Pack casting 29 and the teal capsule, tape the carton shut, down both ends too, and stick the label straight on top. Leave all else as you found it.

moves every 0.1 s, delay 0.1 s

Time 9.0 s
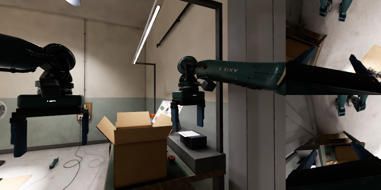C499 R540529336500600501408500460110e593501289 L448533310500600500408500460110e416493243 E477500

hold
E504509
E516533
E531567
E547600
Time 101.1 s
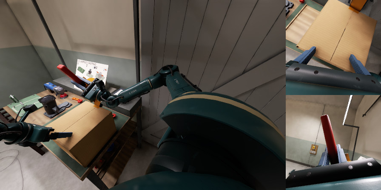C535 R415552357413458525544456578022e532548356 L402603320514582556597499477109e388549214 E447535

R480508465508499496500e476502499
R481508467505500497500e474503498 L499513497
R481507467504500497500e473502497 L493507484
R480506464502500498500e471503496 L485499468
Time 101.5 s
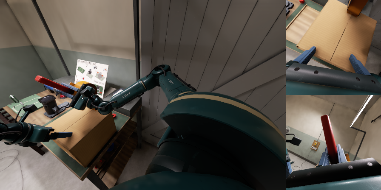C535 R406555340409462518539441570022e519548355 L402603318514582556597499477110e387549211 E447535

R478505460502500499500e466507493 L476489455
R477505455502500499500e463507491 L472477451
R477506454503500498500e460505488 L474470452
R476508454504500497500e459505485 L476469454
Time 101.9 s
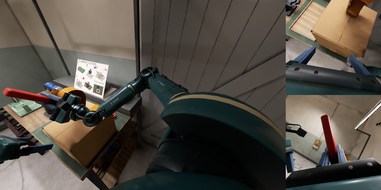C535 R398556324408463517538436567022e509549353 L393597301513583555597500478110e384546198 E447535

R475507454504500498500e459506482 L475469454502501500500
R476506455503500499500e461507480 L472471454504501499500
R477506456503499499500 L470473454508501498500
R479506459502500498500 L469475455511502497500
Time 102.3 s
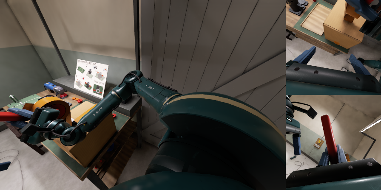C535 R387559305407466514535430562022e492551346 L382585281513580558597501477110e384542177 E447535

R481507464503500498500 L468478455514503496500
R483509467505500498500 L467479456516503495500
R484515469508500496500 L466480456517503495500
R485520470511500494500e479500480 L468481458516503495500
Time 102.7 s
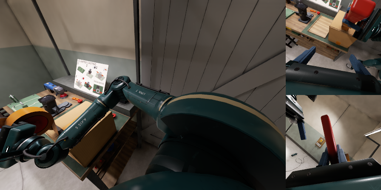C535 R378563288405470511531421554022e477554334 L366574260521562575596500473110e391547153 E447535

R486523472512499493500e480498480 L471482461515503496500
R487523474512499494500 L475485467513503497500e508500486
R487525474512500493500 L479488473511502497500e505500492
R486525474511500494500 L484490480508501498500
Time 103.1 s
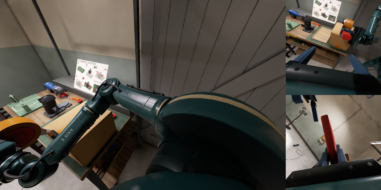C535 R372573277402480505520409535022e469552326 L355567245527545585595501470110e395548146 E447535

R487523476510500495500 L492495488504501499500
R490520481509500496500
R495517488507500497500
R499516496504500498500 L501500501500500500500
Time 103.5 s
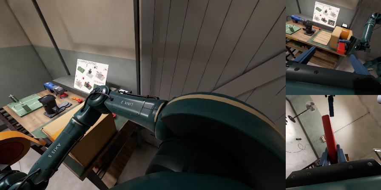C535 R368582268401485503515404525022e465555319 L353566242528541587595501469110e395548145 E447535

R502512503
R503506507
R503502506502500499500
hold
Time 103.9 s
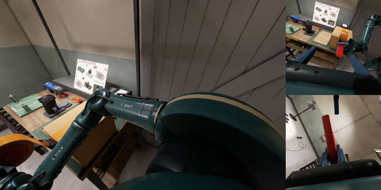C535 R369586270401486502514404524022e465557318 L353566242528541587595501469110e395548145 E447535

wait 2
L500500500
R500499501
R501499503
R502499505
R502500505
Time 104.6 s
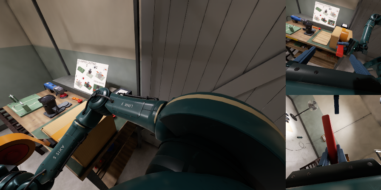C535 R369586270401486502514404524022e465557319 L353566243528541587595501469110e395548146 E447535

hold
hold
R502503505
R502507505
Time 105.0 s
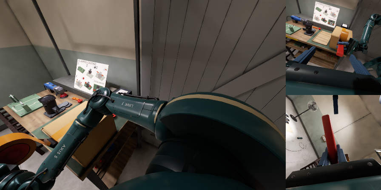C535 R369586270401486502514404525022e466558320 L353566243528541587595501469110e395548146 E447535

R502513505
R501517505
R501520505
R501522505
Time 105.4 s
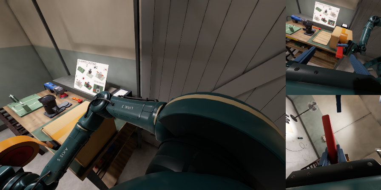C535 R369591271401486502514404525022e466560319 L353566243528541587595501469110e395548146 E447535

R502522504
R502519504
R501511505
R501505505
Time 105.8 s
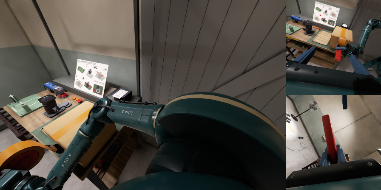C535 R369600271401486502514404525022e466567316 L353566243528541587595501469110e395548146 E447535

hold
hold
R501490505497502502500
R501479506490502505500
R501473504486500507500e501498503
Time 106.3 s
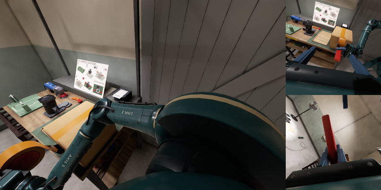C535 R369599271401484503516405527022e466567316 L353566243528541587595501469110e395548146 E447535

R501473501485500508500e500498501
R500471500485500509500e500499500
R500469500485500508500
R501466501485500508500
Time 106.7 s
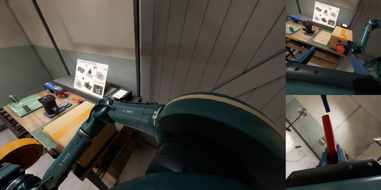C535 R370586272404473509528418550022e467567317 L353566243528541587595501469110e395548146 E447535

R501464502486500508500
R501460503487500508500
R502456504488500507500e499488505
R503455506491500505500e499483507
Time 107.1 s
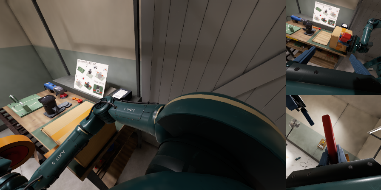C535 R370570273408465516536435566022e467564318 L353566243528541587595501469110e395548146 E447535

R503454507494500504500e501481510
R504453508495500503500e502482510
R504454508495500503500e502482509
R504455508495500503500e501481507
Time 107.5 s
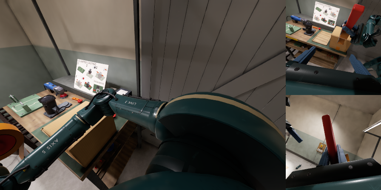C535 R372551276410461520540445573022e468557323 L353566242528541587595501469110e395548146 E447535

R503458507495500503500e501481506
R503466506496500503500
R502473504497500502500
R501485502
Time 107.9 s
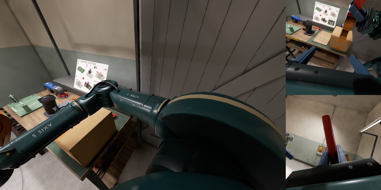C535 R373535279412459523542452577022e468550325 L353566242528541587595501469110e395548146 E447535

hold
R500499500
hold
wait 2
R499498499500499499500
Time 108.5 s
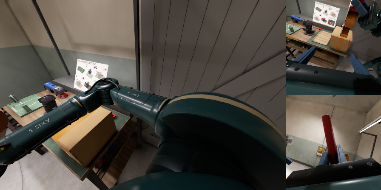C535 R373532279412459523542453578022e468550325 L353566243528541587595501469110e395548146 E447535

R497497497500497498500
R495496496501494497500
R495496495501493496500
R494495493501491494500
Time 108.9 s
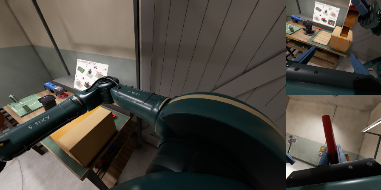C535 R372531278409462517535452580022e469548326 L353566243528541587595501469110e395548146 E447535

R493495491501489493500
R494496491502488492500
R495499491502487490500
R495500490503485489500
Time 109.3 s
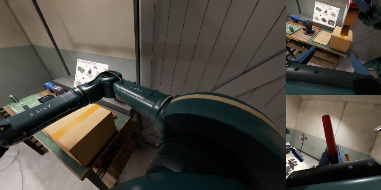C535 R369530274404473500515448584022e472543329 L353566242528541587595501469110e395548146 E447535

R496502491504484488500e511475510
R498504492505484487500e512466508
R500506494506484487500e513461506
R501509495508484486500e513459502
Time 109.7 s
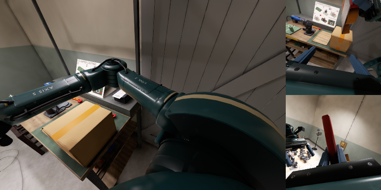C535 R368532270403491476485444581022e477531333 L353566242528541587595501469110e395548146 E447535

R502511498509485486500e512459498
R504512500509485487500e511462495
R505512502510485487500e509467494
R507514504512485486500
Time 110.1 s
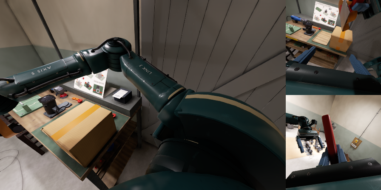C535 R369537270412513455457441568022e481517332 L353566243528541587595501469110e395548146 E447535

R508515506513485487500e503487496
R508517508513486487500e501501501
R509519512514488487500e499508503
R511517513515488489500e498510503
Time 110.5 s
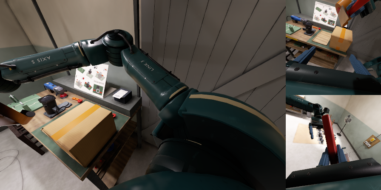C535 R372543272425535444436441549022e482515332 L353566243528541587595501469110e395548146 E447535

R512518516516488489500e497511502
R513519520516488489500e496510501
R516520525518488489500e498507501
R521523532520488489500e499503501
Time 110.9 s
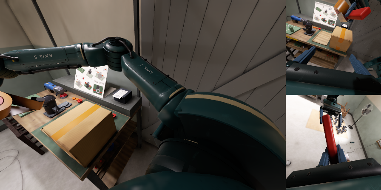C535 R378553282445562444418446520022e480521333 L353566242528541587595501469110e395548146 E447535

R527525543523489488500e505500504
R537527560527491488500e515498511
R545524571527495488500e526496518
R547516569522500490500e532496521
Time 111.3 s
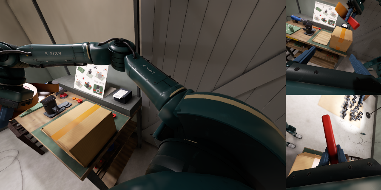C535 R393564305464586465409459493022e486521338 L353566242528541587595501469110e395548146 E447535

R541509557516503493500e532497519
R536504546513504495500e529498516
R532501538510504495500e527499513
R527499530507504496500e523499510
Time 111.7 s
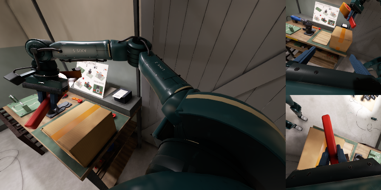C535 R407566324470594482406468491022e496520344 L353566242528541587595501469110e395548146 E447535

R522498524505504498500e520499508
R517497518504504499500e516500506
R513497512504503499500
R507498506
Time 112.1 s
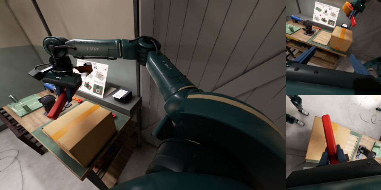C535 R416566334472596490404472496022e506521348 L353566242528541587595501469110e395548146 E447535

R503499503
R501499501
hold
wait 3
R499498499
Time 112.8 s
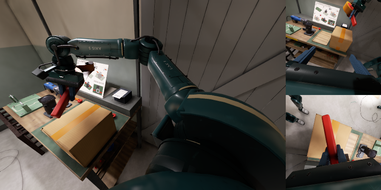C535 R417566335473596490404472496022e506521348 L353566242528541587595501469110e395548146 E447535

hold
hold
hold
B501501500
B503504499
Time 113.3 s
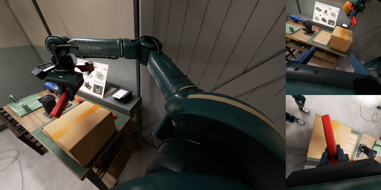C535 R417566335473596490404472496022e506520348 L353566242528541587595501469110e395548146 E447535

B507508498
B510513497
B514518497
B517522496
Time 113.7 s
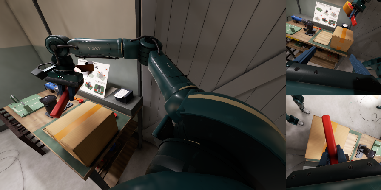C535 R417566335473596490404472496022e506520348 L353566242528541587595501469110e395548145 E447535

B521525495
B523528494
B526531494
B527534493
